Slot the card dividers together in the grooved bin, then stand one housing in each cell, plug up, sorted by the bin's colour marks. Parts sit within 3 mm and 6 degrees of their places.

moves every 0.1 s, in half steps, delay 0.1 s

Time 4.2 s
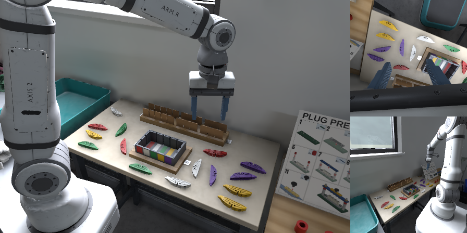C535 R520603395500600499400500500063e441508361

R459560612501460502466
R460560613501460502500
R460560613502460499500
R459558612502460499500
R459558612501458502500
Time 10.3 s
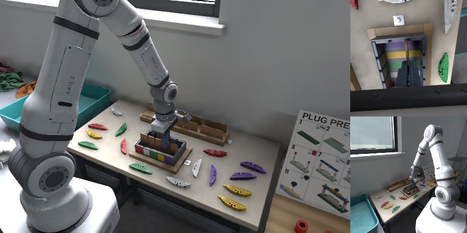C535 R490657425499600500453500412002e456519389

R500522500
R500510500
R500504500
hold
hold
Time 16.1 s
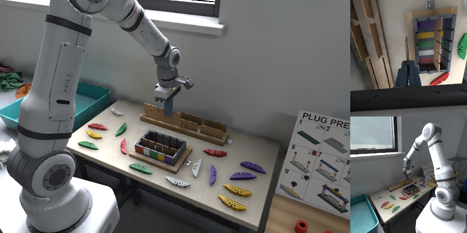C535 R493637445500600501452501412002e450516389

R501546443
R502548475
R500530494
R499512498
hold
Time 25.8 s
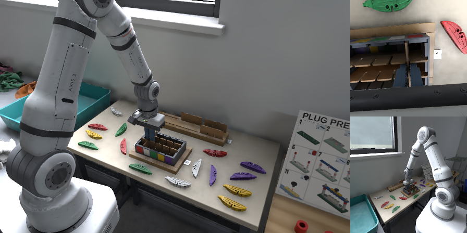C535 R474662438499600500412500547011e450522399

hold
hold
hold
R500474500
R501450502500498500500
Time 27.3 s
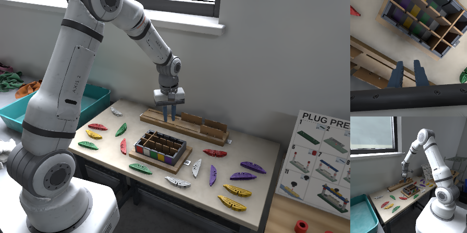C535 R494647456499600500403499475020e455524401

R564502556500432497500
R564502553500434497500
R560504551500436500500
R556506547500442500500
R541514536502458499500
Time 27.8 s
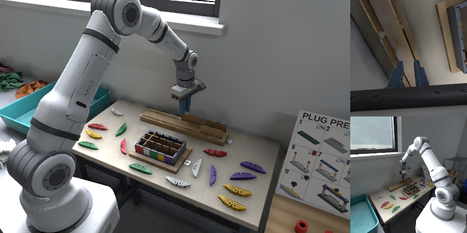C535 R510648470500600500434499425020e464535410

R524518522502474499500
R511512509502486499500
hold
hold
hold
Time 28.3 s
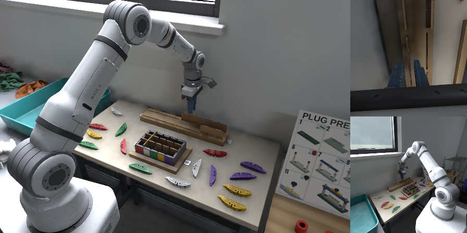C535 R517651476500600500453500412020e468541414

hold
R500522500
R500542500
R500552500
R500542500
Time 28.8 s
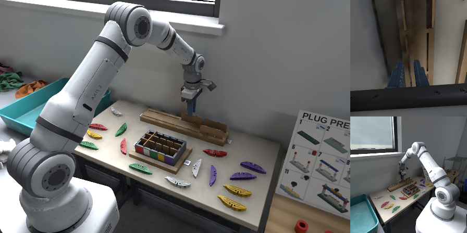C535 R516655476500600500453500412020e469543415

R500524500
hold
R500500500
R500498500500500500480
hold
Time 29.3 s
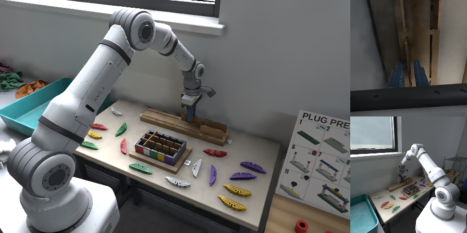C535 R516661476500600500453500412020e471546417

R500500500
hold
hold
hold
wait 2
R500474500
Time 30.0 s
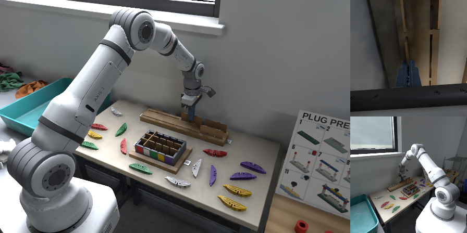C535 R516661476500600500453500412002e471546417

R499444498500502500500
R493408492500508500500
R486392483500518500500
R469406464500538500500
R451436447500556500500
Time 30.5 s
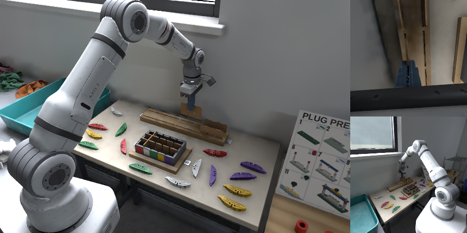C535 R515645475500600500448500415002e466537411

R444470438498566501500
R444492438500570503500
R445504436500570503500
R444502435500570500500
R442502436500570500500
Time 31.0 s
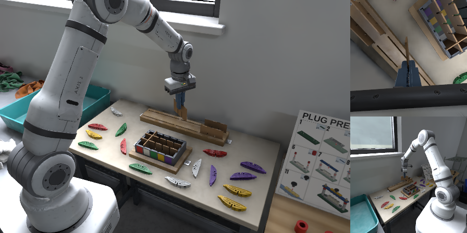C535 R504637461500600500413500451002e456524399

R442502436500570500500
R444504438498570501500
R444504438498570501500
R448510442501566502500
R454518450501558502500
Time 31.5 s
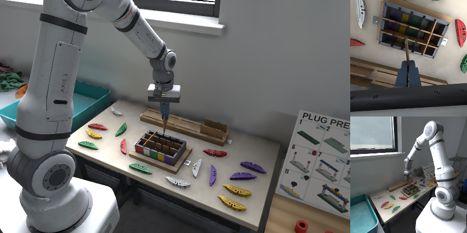C535 R489638444500600500401500512002e447515387

R470532465498538501500
R484538482498520501500
R495528494500508500500
hold
hold
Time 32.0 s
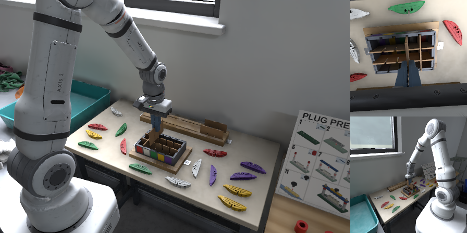C535 R481645434500600500412500547002e446514386

hold
hold
R500500500
R500506500
R501514502498500501500
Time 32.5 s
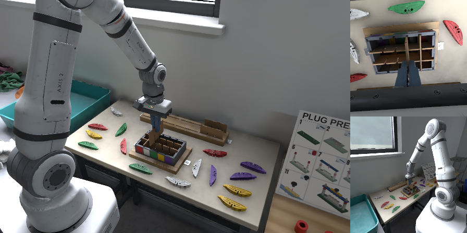C535 R481645434500600500412500547002e446514386

R503522500
R503524500
R500530500
R500538500
R500546500
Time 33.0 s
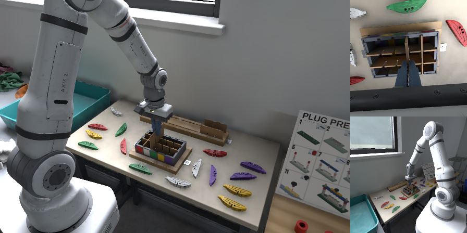C535 R481650434500600500412500547002e449516390

R500550500
R500546500
R500536500
R500522500
R500510500
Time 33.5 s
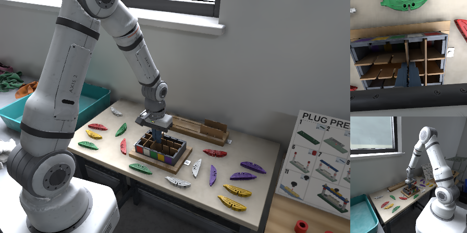C535 R481661434500600499412500547002e454521397

hold
hold
R500506500500500500513
hold
hold
hold
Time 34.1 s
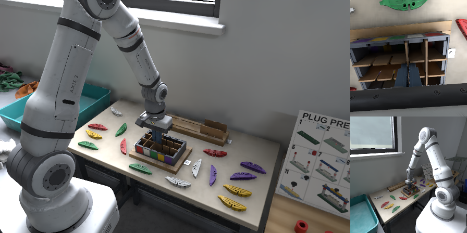C535 R481662434500600500412500547007e454522397

hold
hold
hold
hold
R500472500
R500444500
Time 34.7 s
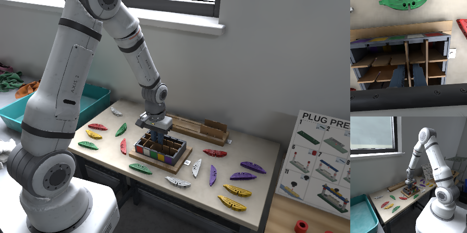C535 R481662434500600500412500547015e454522398

R504410502500496500500
R514396504498488501505
R542408512500468500500
R565438518500446500500
R581478523500434500500
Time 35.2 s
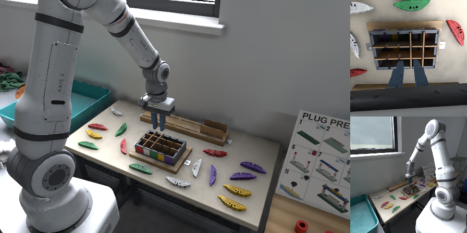C535 R485642436500600500407500538020e447514386

R583506526500432500500
R583518526500432500500
R585518525499430498500
R585520525499430498500
R585520525502430499500
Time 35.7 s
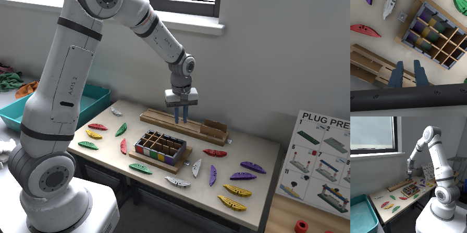C535 R506641442499600499402499478020e458521392

R583520526502430499500
R582518525502430499500
R579520524502434499500
R574522521502440499500
R554526514499454498500
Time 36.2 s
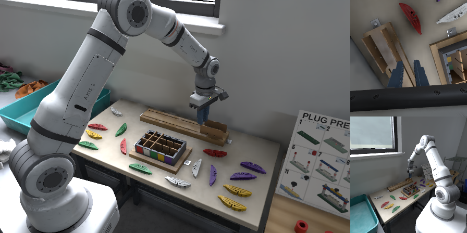C535 R527646449499600500433500426020e472532399

R535526510499470498500
R515516505
R504506502502496499500
hold
hold
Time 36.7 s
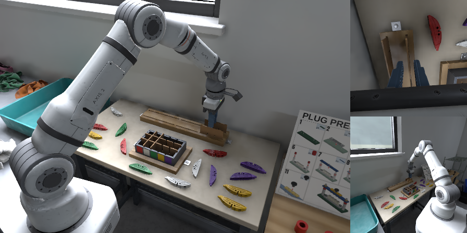C535 R536651452500600500453500412020e478539402

R500520500
R501540502
R501550502
R500542500
R499524498
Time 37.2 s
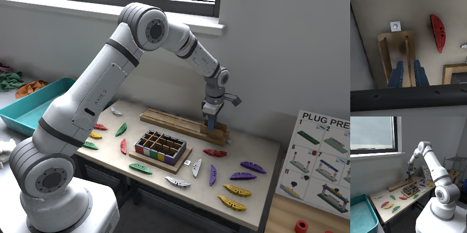C535 R536658452500600500453500412020e480542404

hold
R500500500
R500500500500500500480
hold
hold
hold
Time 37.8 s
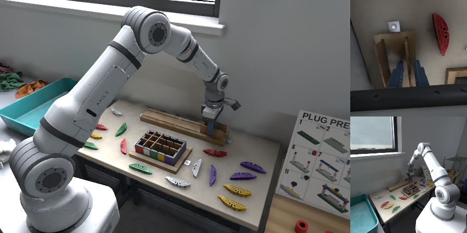C535 R536661452500600500453500412016e481543404

hold
hold
hold
hold
R500474500
R497442500500502500500
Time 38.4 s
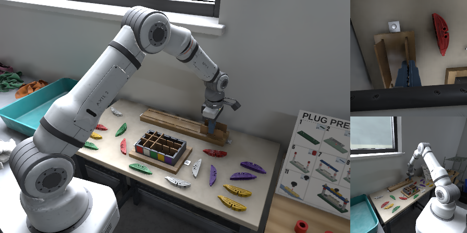C535 R536661452500600500453500412002e481543404

R492408497500508500500
R479392491500518500500
R459406483500538500500
R437436473500556500500
R427470468500566503500
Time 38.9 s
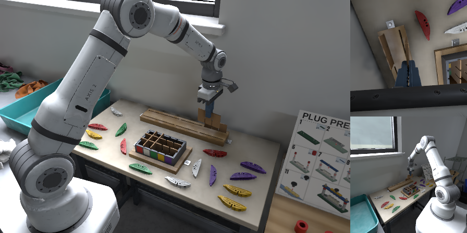C535 R530639450501600500437501423002e472532398

R426492469500570503500
R426504469500570500500
R424504467500570500500
R424502467501570502500
R426502469500572503500
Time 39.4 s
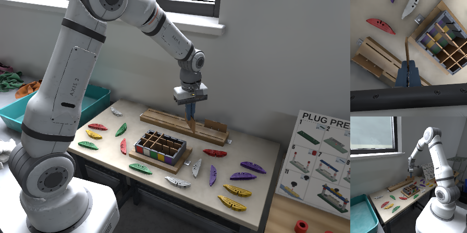C535 R510637441501600500403501474002e459521390

R426502469498572501500
R426504469500570500500
R430510471500564500500
R440518473501556502500
R460532484501540502500
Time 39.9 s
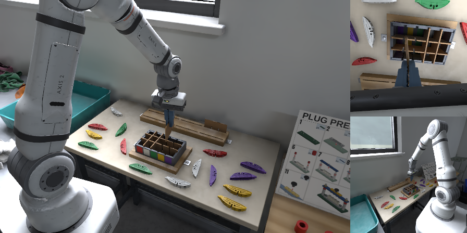C535 R492639433501600500406501534002e449514383

R479538491500522500500
R492528497498508501500
hold
hold
hold
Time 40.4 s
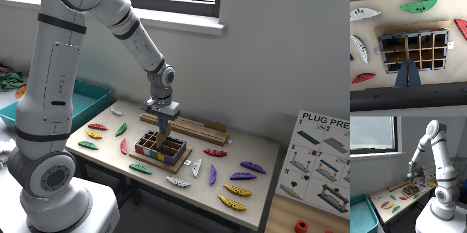C535 R488645431500600500412500547002e449515385

R501510502
R503518500
R503526500
R502528499
R500534500
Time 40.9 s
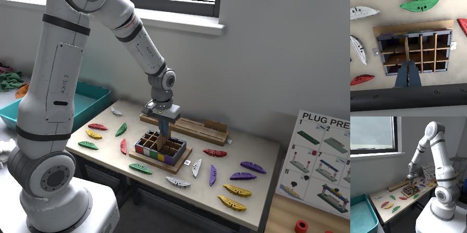C535 R488648431500600500412500547002e450516387

R500542500
R501550502
R501548502
R500540500
R500530500
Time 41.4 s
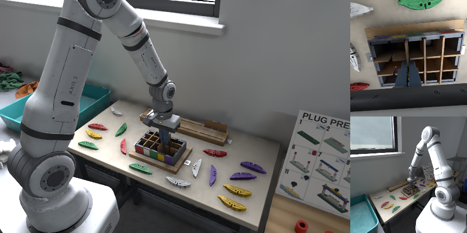C535 R488659431500600500412500547002e456520393

hold
R500506500
hold
hold
R500504500500500500513
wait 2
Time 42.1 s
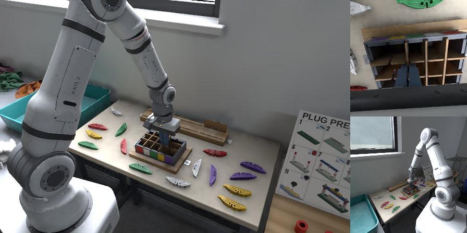C535 R488661431500600500412500547002e458522395

hold
hold
hold
hold
hold
R500474500
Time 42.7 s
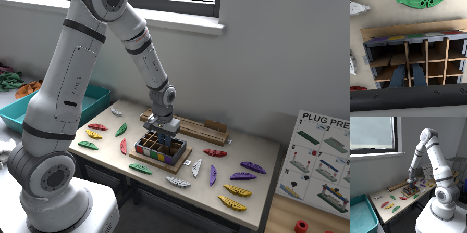C535 R488662431500600500412500547015e458522395

R501446502500498500500
R512426508500488500500
R529426515500474500505
R553444528500456500500
R571466539500442500500
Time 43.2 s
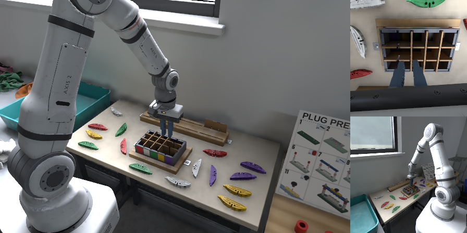C535 R492647433500600500407500536015e453517389

R582482546498434501500
R584486549500430500500
R586486548500430500500
R584486546502428499500
R584488549502428499500
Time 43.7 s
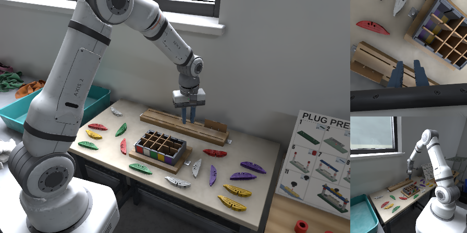C535 R513642446499600500403499476020e462523394

R584488549502430499500
R583488547499430498500
R582494546499430498500
R573518542502436499500
R564542535502446499500
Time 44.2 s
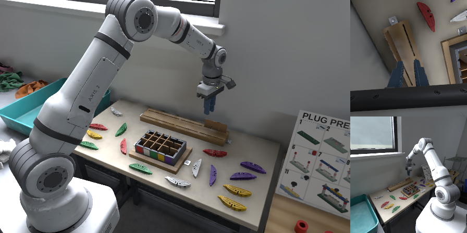C535 R534640458500600499436499423020e473535402

R541554523502466499500
R518550511
R501530502502498499500
R499512498
hold
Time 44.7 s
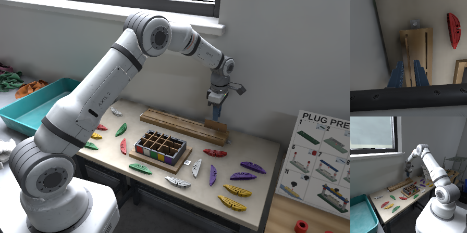C535 R541651462500600500453500412020e481547407

hold
R498520501
R500540503
R501550502
R501542502
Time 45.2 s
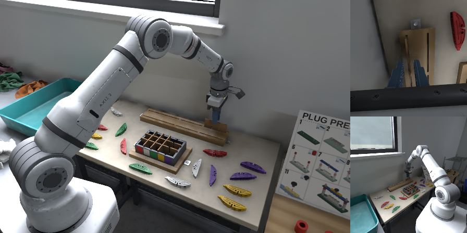C535 R541657463500600500452500412020e482548408

R499524498
hold
R500500500
R500498500500500500480
hold
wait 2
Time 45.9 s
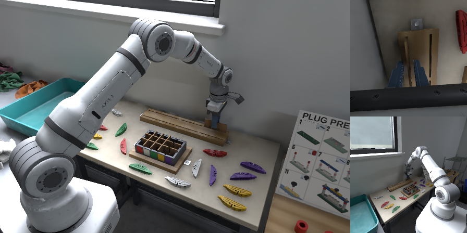C535 R541661463500600500452500412020e483551410

hold
hold
hold
hold
hold
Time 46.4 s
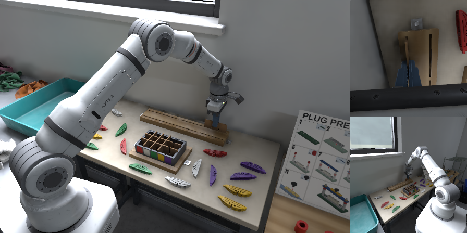C535 R541661463500600500452500412002e483551410

hold
R500474500
R499444498
R492408494500506500500
R483392486500516500500
R461406470500538500500
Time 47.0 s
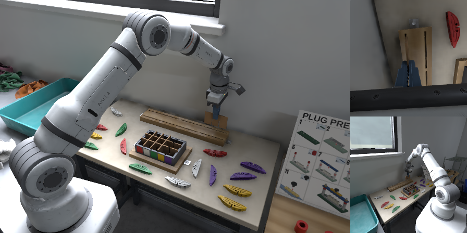C535 R540648462500600500450500414002e481546407

R438436456500558500500
R426470448500568500500
R426490445498570501500
R427502446500570503500
R427504446500570503500
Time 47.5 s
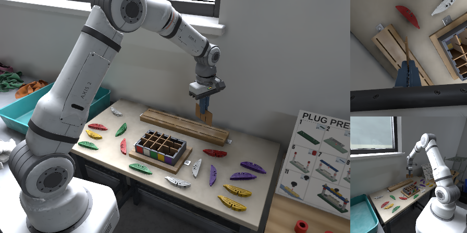C535 R524636450501600500413501451002e468528397

R426504445500570500500
R426502445500570500500
R427502446501570502500
R429504448500570503500
R431510451498566501500
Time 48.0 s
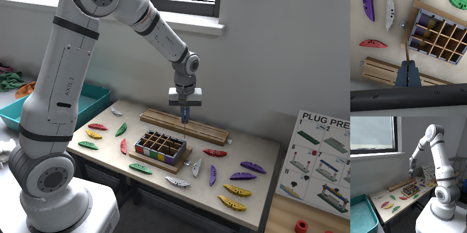C535 R506637435500600501401500512002e456518387

R438518456498558501500
R458532470500540500500
R478538484500520500500
R493528495498508501500
R499510498
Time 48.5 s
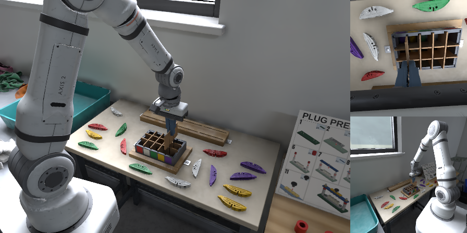C535 R494644427500600500412500547002e451515383

hold
R500500500
R501502502
R503508500503498500500
R504516499504498499500
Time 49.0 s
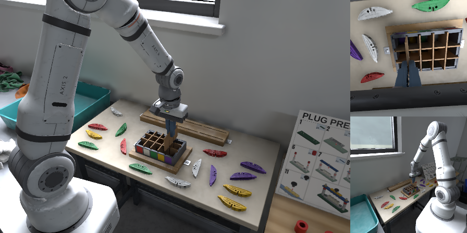C535 R495645427500600500412500547002e452515384

R502524499504500499500
R500530500
R500534500
R500542500
R500550500
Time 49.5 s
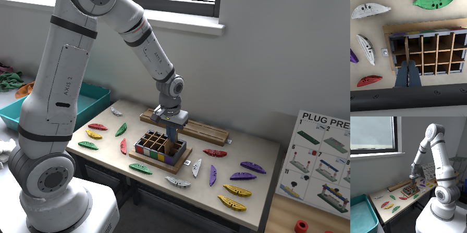C535 R495652427500600502412499547002e455517386

R501552502
R501542502
R500530500
R500516500
hold
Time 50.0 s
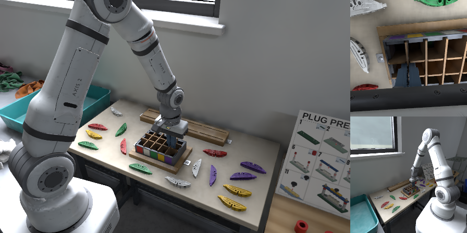C535 R495661427500600502412499547002e461522392

hold
R499508498502500499513
hold
hold
hold
hold
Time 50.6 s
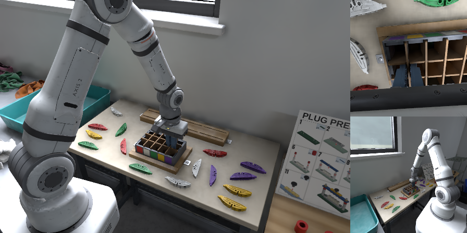C535 R495662427500600501412500547007e461523393

R500498500
hold
hold
R500472500
R499446498501496502500
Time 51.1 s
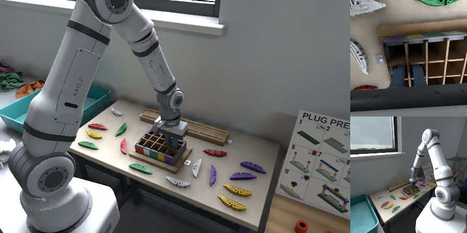C535 R495662427501600502412500547015e461523393

R492444491503482503500
R485464479505464506515
R478486471508446509500
R473498465511436509500
R469504464513430510500
